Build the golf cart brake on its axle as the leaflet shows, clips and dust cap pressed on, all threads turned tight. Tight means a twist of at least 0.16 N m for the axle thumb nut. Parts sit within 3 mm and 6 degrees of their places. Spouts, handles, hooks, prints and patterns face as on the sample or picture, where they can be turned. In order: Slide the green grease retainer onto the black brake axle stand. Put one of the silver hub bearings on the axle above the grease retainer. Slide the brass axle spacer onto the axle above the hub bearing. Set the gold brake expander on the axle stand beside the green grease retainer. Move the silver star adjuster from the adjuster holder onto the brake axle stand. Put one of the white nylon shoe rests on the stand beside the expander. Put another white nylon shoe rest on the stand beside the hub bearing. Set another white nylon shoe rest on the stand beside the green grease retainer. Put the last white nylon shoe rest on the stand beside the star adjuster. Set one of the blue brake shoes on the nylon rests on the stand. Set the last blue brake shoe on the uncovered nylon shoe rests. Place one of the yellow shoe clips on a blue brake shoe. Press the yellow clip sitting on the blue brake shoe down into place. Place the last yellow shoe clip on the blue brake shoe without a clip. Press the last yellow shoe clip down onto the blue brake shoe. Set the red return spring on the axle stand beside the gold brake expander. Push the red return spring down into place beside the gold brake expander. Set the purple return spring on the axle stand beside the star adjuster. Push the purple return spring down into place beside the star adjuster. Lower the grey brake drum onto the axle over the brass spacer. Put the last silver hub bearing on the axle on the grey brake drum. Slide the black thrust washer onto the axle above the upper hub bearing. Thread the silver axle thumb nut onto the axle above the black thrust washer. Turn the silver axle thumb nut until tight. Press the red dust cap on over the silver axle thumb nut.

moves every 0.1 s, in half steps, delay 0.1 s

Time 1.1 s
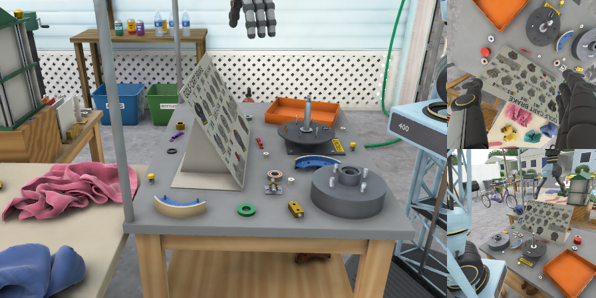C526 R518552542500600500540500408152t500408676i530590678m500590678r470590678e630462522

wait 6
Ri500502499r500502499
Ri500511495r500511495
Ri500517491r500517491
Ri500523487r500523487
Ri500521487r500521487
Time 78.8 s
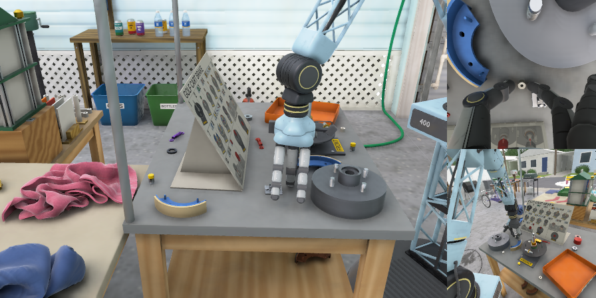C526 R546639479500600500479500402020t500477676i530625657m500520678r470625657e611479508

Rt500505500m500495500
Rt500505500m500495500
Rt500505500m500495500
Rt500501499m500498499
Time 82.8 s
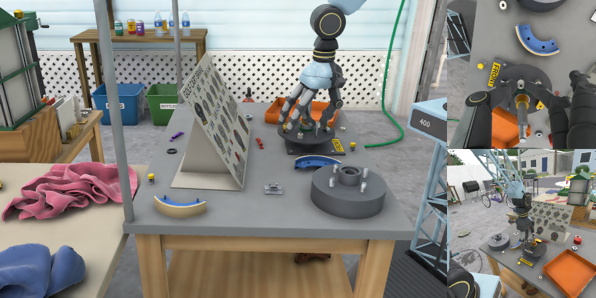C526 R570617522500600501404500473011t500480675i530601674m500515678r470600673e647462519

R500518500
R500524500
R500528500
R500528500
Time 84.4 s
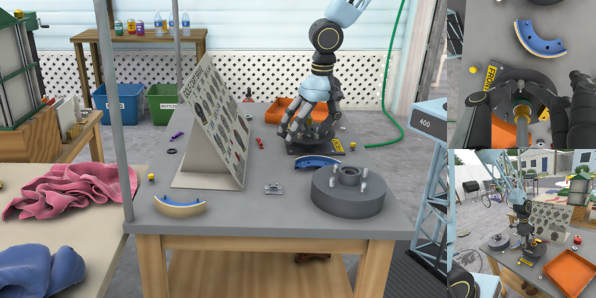C526 R570626522500600501404500473013t500480675i530601674m500516677r470600673e640464519

Rt500496500m500504500
Rt500495501
Rm500504501
R502494500t500496501
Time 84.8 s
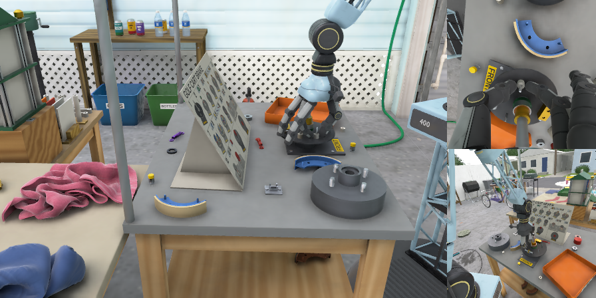C526 R570626522500600501404500473018t500478675i530601674m500519677r470600673e640464519

R500482500
R500474498500494500500t500497500i500507496m500504500r500507496
R502470498500482498500t500499500i500514491m500503500r500514492
R504474496500470498500i500518488m500502500r500515491
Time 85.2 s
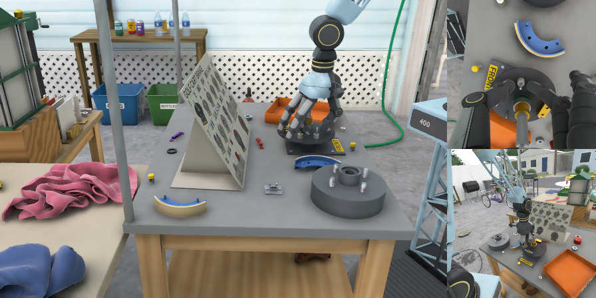C526 R570622522500600501405500469025t500474675i530604672m500522678r470602672e644463519

R506480492498464500500i500515488r500513491
R508486488498462498500i500510491r500511492
R509490484498462498500i500506494r500509494
R509492482498462498500i500504496
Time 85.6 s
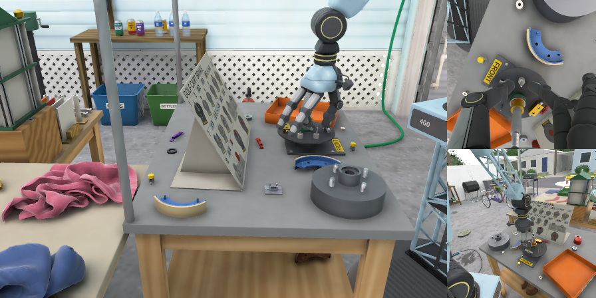C526 R572618520501600500416501445026t500474675i530621660m500523678r470619661e648462519

R513494482498460498500r500504497
R513496480500460496500i500501500
R513498480500462496500
R513498478500462496500i500501500
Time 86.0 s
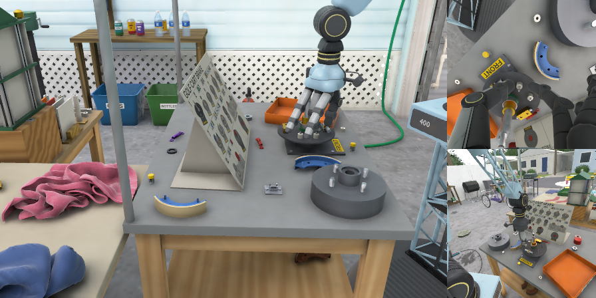C526 R574617516503600500436502424026t500474675i530625657m500523678r470625657e649461519

R515498479500462498500
R515500477500462498500
R515500477498462498500
R515502477498460496500
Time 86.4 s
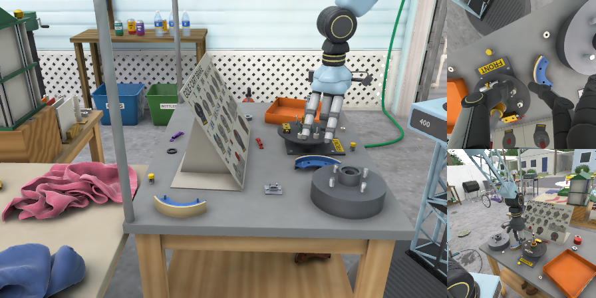C526 R577617511504600501460503409026t500474675i530625657m500523678r470625657e651461518

R517502477500460496500
R517504475500462496500
R517504473500462498500
R515504475498462498500
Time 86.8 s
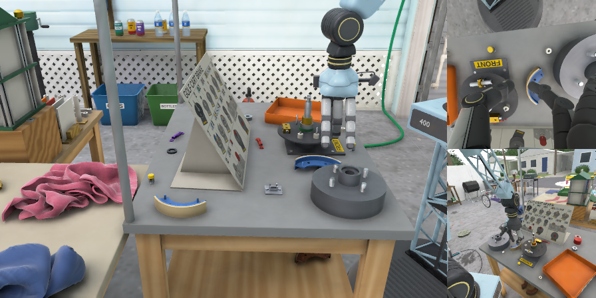C526 R581617506506600503488504401026t500474675i530625657m500523678r470625657e651461517

R515504475498462498500
R517504475500462496500
R517506475500460496500
R515506475500460496500
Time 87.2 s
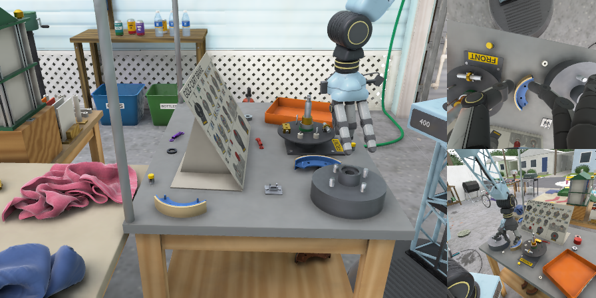C526 R584618501507600505517504401026t500474675i530625657m500523678r470625657e651461516

R515506477500462498500
R517508477498462498500
R517508477498462498500
R513508476500462496500
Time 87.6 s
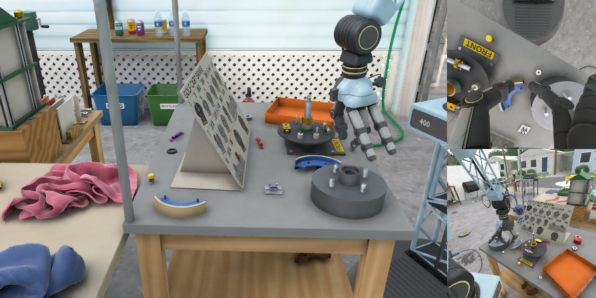C526 R588620496507600506544503410026t500474675i530625657m500523678r470625657e651461515

R513508476500462496500
R513510478500460498500
R515510481498462498500
R513512482498462498500
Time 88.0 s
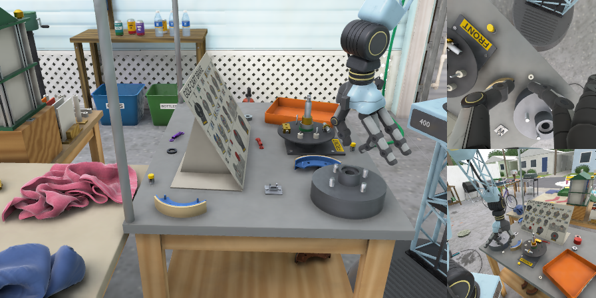C526 R591622491507599509568502427026t500474675i530625657m500523678r470625657e650461514

R511514482500462498500
R511516484502460498500
R511516486502460498500
R506520488500464498500
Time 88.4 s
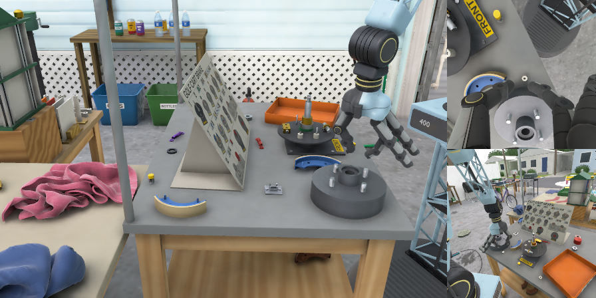C526 R593625488506599512586501449026t500474675i530625657m500523678r470625657e647462513

R504524492500468498500
R502526496502476500500
R502524498502488500500
R502520500500496500500
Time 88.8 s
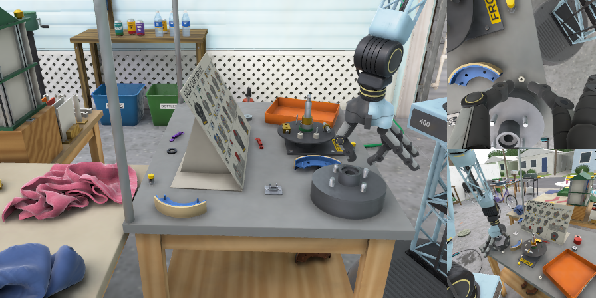C526 R594630486504599514595500468026t500474675i530625657m500523678r470625657e642464511

R500514500
R500508500
R500504500
hold
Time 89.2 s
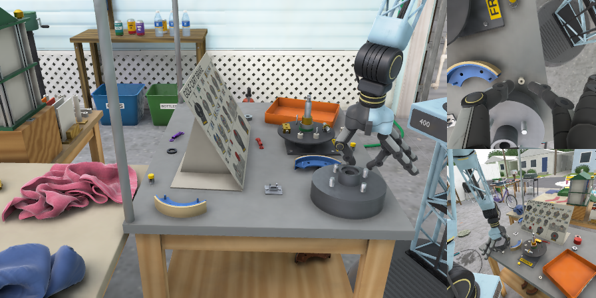C526 R594632486504599513595500469026t500474675i530625657m500523678r470625657e639465511

hold
R500500500
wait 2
R500508500
R500518500
R500526500
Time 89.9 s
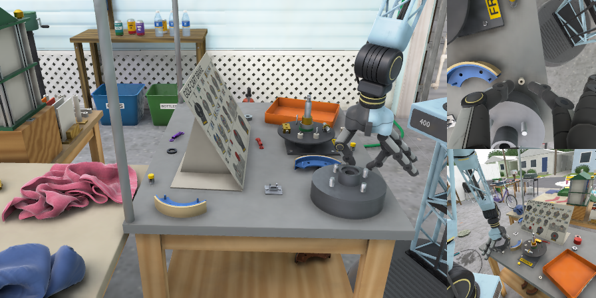C526 R594634486504599513595500469026t500474675i530625657m500523678r470625657e637465510

R500526500
R500522500
R500516500
R500508500500502502500
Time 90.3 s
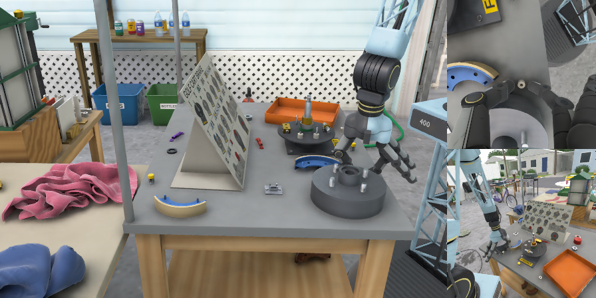C526 R594639486504599513595500469026t500474675i530625657m500523678r470625657e632468509

Rt500500501
Rt500501500i500499501m500497499
Rt500503499i500496504m500493498r500496503
Rt500503499i500492507r500492507
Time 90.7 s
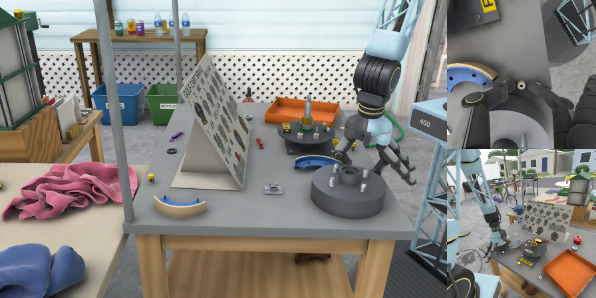C526 R594639486503599513595501468024t500474675i530625657m500522677r470625657e633467509

Rt500503499i500491508r500492507
R500502500t500503500i500492507m500497500r500492506
Rt500503500i500493505m500498500r500493505
Rm500498500r500495504
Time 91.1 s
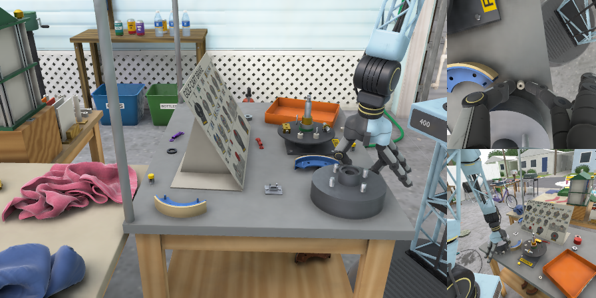C526 R594639486503599513595501468016t500476675i530616665m500516676r470615665e633467509

Rt500503500i500498502m500498500r500493505
Rt500503500m500498500
R502502500r500498501
R502500500t500504499i500501499m500497499r500499500
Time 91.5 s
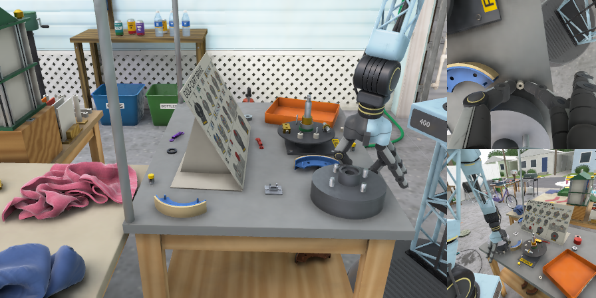C526 R594639486503599513595501468014t500478675i530610669m500515676r470608670e633467509

R502490500i500498501
R502478500500502498500r500497502
R500472502500514500500t500501500i500497501m500499500r500496502
R498474506500528500500i500499500r500498501
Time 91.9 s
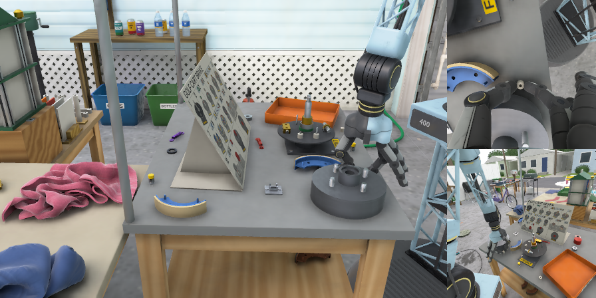C526 R594636486504599513594501467012t500479675i530609669m500515676r470607670e636466510

R496478510500536500500r500501499
R493480514498538500500r500504497
R493484516500526498500t500502500m500498500
R493484518500512498500m500497499r500501499
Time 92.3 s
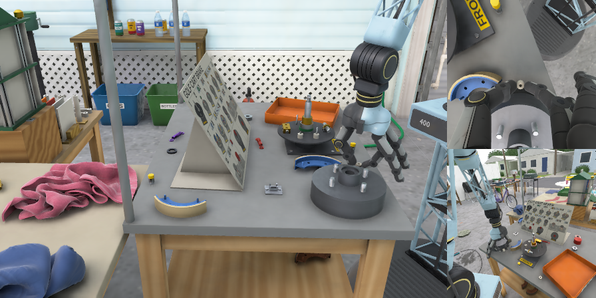C526 R593632488507599511583501444013t500479675i530608669m500515677r470607670e640464512

R493484520500490500500i500499501
R493484522500470500500i500501500
R493486522500460500500i500501499r500501499
R491486522500460500500i500502499m500498500r500502499
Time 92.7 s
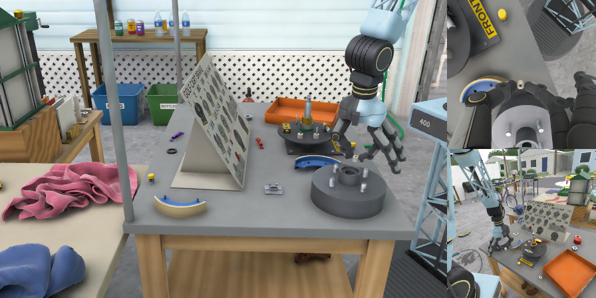C526 R592628493506599512589500454013t500479675i530608669m500515677r470608669e644463514

R493484526502460500500i500501499m500497499
R493486526502460500500t500503499i500499500m500496499r500500501
R491488524500462500500i500497502m500495498r500497502
R491488526500462500500t500504499i500495503r500494503
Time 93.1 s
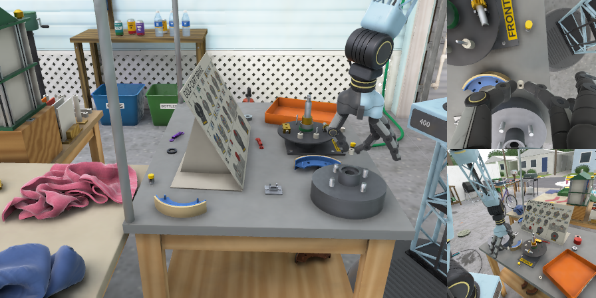C526 R590625498502599514598500482012t500479675i530608669m500515677r470609669e648462516

R491486528500462500500i500494503m500495498r500495503
R491488526500460500500i500495503r500495503
R491488526500460500500i500496502r500496502
R491488528502462500500
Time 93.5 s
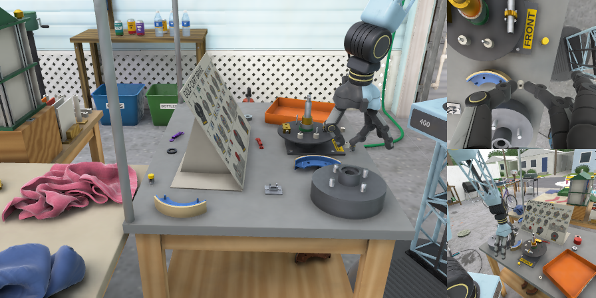C526 R588623503498599514599500511011t500480675i530603672m500514677r470603672e653461518

R491488528502462502500i500498501r500498501
R493490526500462502500
R495492520500474500500e511498514
R498496510500488498500e501500520
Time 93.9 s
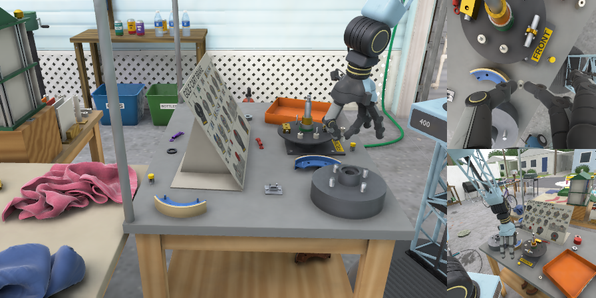C526 R586621509494599513593501538011t500480675i530601673m500514677r470601673e657460520

R498498506500494500500t500503499m500496499e497502522
R500498504500494500500t500502500i500503498m500498500r500503498e499500522
R500498504500494500500i500506497r500506497e499502520
R498500504500494500500i500507496m500497499r500507496e499502520
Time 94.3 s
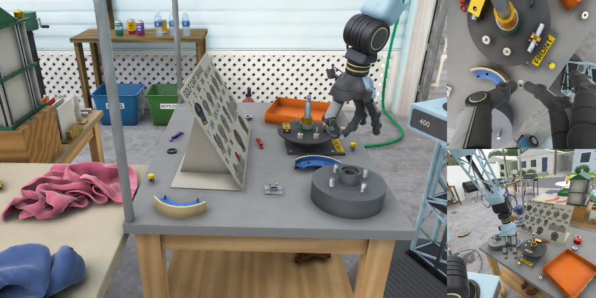C526 R586620510494599513590500543012t500480676i530602673m500515677r470602673e657460524

R498500504500494500500i500506497m500496498r500506497e497502520
R500498504500496500500e499500520
R498498504500496500500i500503498m500496499r500503498e499502520
R498498504500494500500e499502520
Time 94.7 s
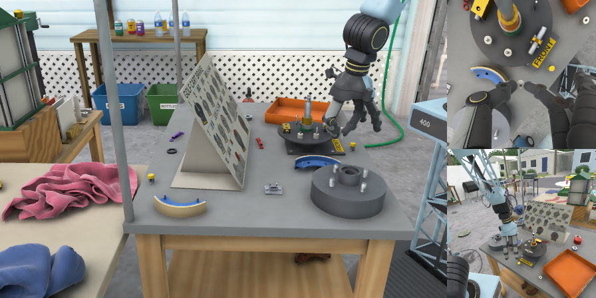C526 R585620511493599513589500546012t500479676i530609669m500515677r470609669e656460528

R498498504500494500500e499502520
R500498506500494500500e499502520
R500498504500494500500e499502520
R498498506500492500500e499502526
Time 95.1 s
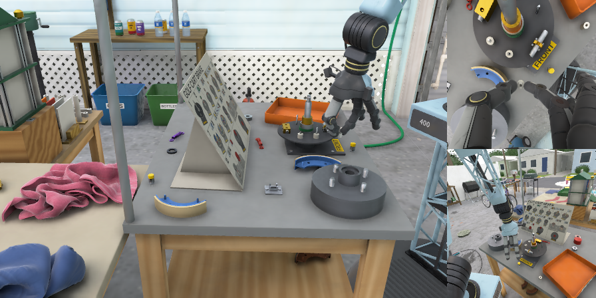C526 R585619512493599513587500550012t500479676i530610668m500515677r470610668e656461532

R498498508500490500500e499506538
R498498510498486500500e498508550
R496496512498486500500e498510554
R496496512500486500500e496512558
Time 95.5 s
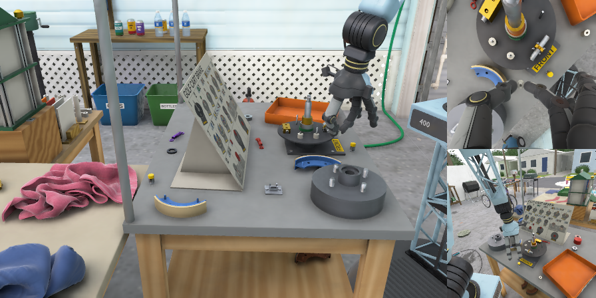C526 R584619513492599511582500557012t500479676i530610668m500515677r470610668e656462542

R496496512500484500500t500504499i500499500m500495498r500499500e496514562
R496496512500482500500i500498502m500494498r500497502e495522578
R495494516500480500500t500505498i500496503r500496503e494530596
R495494518500478500500i500494504m500493497r500494504e492542610
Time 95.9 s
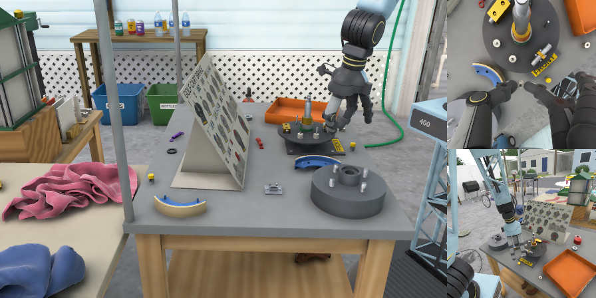C526 R583618516491599510574500567011t500480676i530609669m500514677r470608669e655467558

R495496516500478500500i500495503r500494503e488546610
R495498514500482500500e488548598
R496496512500484500500i500497501r500497502e486550590
R498496510500486500500e484558591
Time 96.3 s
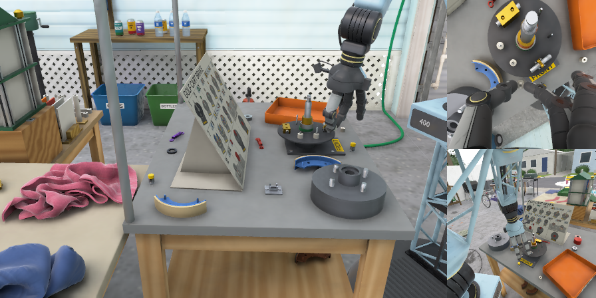C526 R582617519489599509564500577010t500480676i530604672m500514677r470602673e653477580

R498498510500486500500i500497501r500498501e480570595
R498498510500486500500e478576591
R498498508500488500500e479572575
R498498506502492500500e480564563
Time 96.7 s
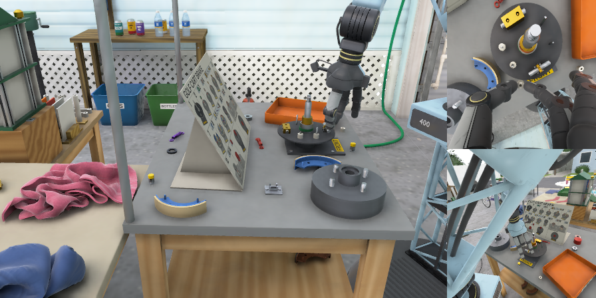C526 R582616521488599507555500583011t500480676i530601673m500514677r470600674e649492599

R498500504502492500500t500504499m500494498r500501499e480564557
R498500506500492500500t500503499i500502499m500496499r500503498e478570557
R498498506500492500500i500505497r500506497e476578559
R498498506500492500500i500507496r500507496e472586557
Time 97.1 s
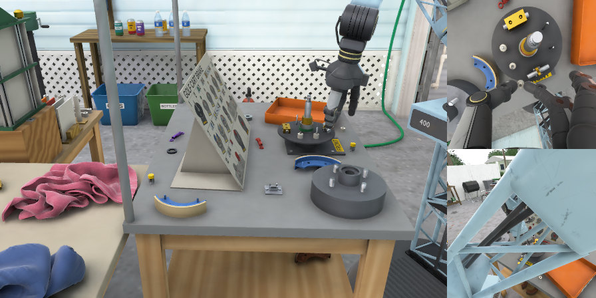C526 R581615523488599507550500587011t500480676i530601673m500514677r470601673e645507612

R498500504500490500500i500507496r500507497e468596557
R500500504500492500500e464606555
R498500504500492500500i500502499m500494498r500502499e462612549
R498500504502492500500t500504499i500499501r500499500e460610538
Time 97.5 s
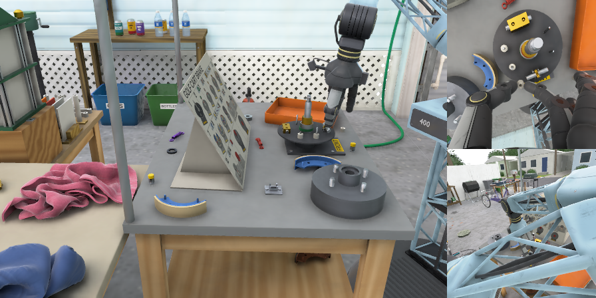C526 R581615524487599506545501589011t500480676i530608669m500515678r470609669e638529624

R500498504502494500500i500497502m500493497e463604531
R500498502502494500500i500495503r500496502e461602522
R498500504500494500500i500494503m500493497r500494503e463604517
R498500504500494500500t500505498i500495503r500494504e464604511
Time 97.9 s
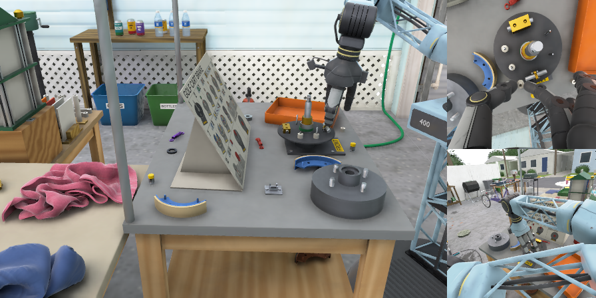C526 R580614525486599506540500592011t500480676i530605671m500514677r470607670e631551629

R498498502500494500500r500495503e456614502
R498498500502494500500e446622492
R498500502502494500500e447626484
R500502504e451626478
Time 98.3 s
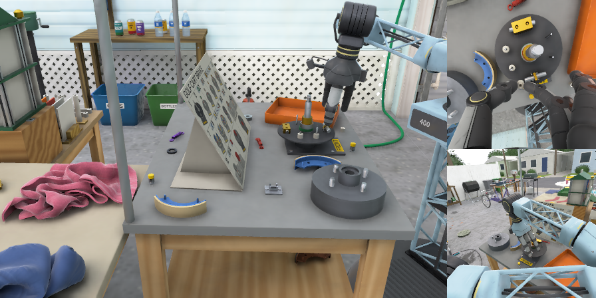C526 R580614525486599505536501593010t500480676i530601673m500514677r470601673e621577629

R500502504502496498500e459608478
Re471564481
R500500500
Rt500504499i500499500m500494498e490516494
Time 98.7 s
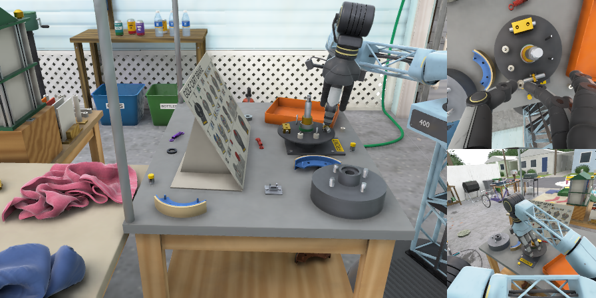C526 R580614526487599505534500594010t500480676i530601673m500514677r470601673e616592626

Rt500502500i500502499m500496499r500502499e488522492
Ri500505497r500505497
Rt500503499i500507496r500507496
Ri500506496r500507496
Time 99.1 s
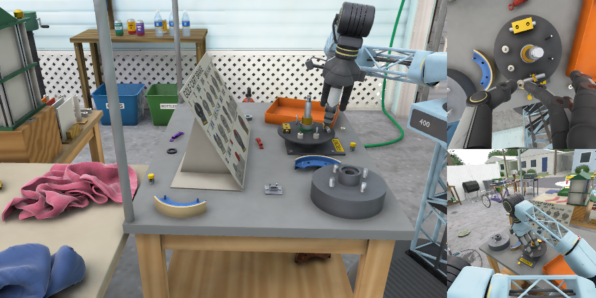C526 R580614526487599505534500594011t500480676i530604672m500514677r470603672e614595624

R500500500500498500500
Ri500503498r500503498
hold
hold
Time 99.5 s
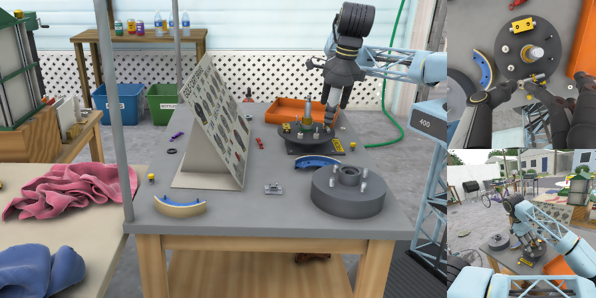C526 R580614526487599505533500594011t500480676i530609668m500515678r470609669e614595625

R500492500500502500500
R500482500500504500500e506464508
R500474498500514500500e512428512
R500474500500526500500e510424510
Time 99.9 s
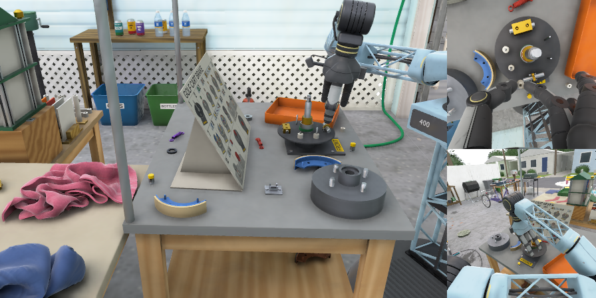C526 R580611526487599506537500593011t500480676i530609668m500515678r470610668e615588626

R500474500500536500500e504442504
R500476500500538500500
R498474500500538500500m500495498
R498476500500540500500t500504499i500499501m500493498r500498501
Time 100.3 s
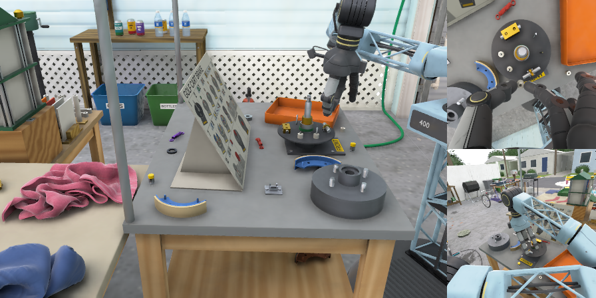C526 R580606526489599509561500579011t500480676i530609668m500514678r470610668e616576626

R498476500500540500500i500497502m500493497r500496502e498458496
R500476500500538500500t500505498i500495503m500492497r500495503e500462498
R498476502500538500500i500494504r500494503e504462500
R498478504500538500500i500494503r500495503e506458496
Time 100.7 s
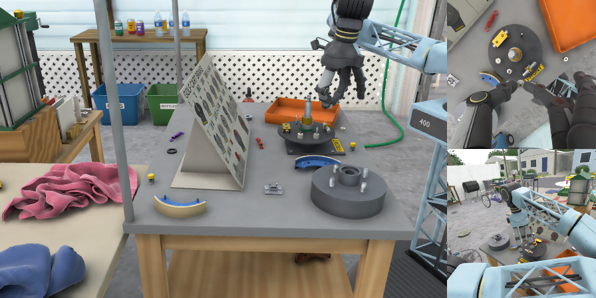C526 R579601527492599511581500559010t500480676i530605671m500514677r470605671e616567625

R496478502500538500500e520436501
R496478502500538500500e534412501
R498478504500538500500i500499501r500498501e532422499
R498480504500538500500e520448497
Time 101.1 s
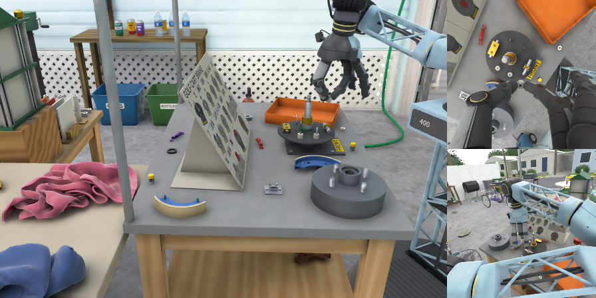C526 R579596527495599513594500533010t500480676i530601673m500514677r470602673e621551625

R494480504498538500500e514464497
R494478504500538502500e514464497
R496480506500538502500e514466495
R494482508500538500500
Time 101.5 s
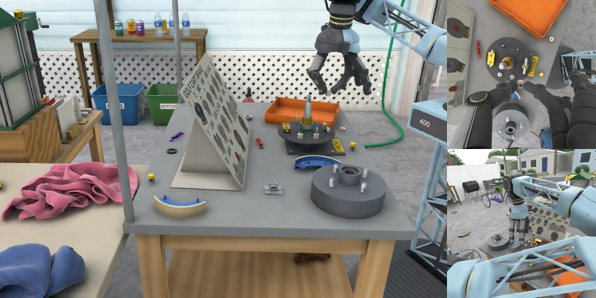C526 R578592528499599514600501506010t500480676i530601674m500514677r470600673e624544624

R492484510500538500500e528448493
R492486510500538500500e543424488
R490486510500540500500e539432487
R487488514500540500500
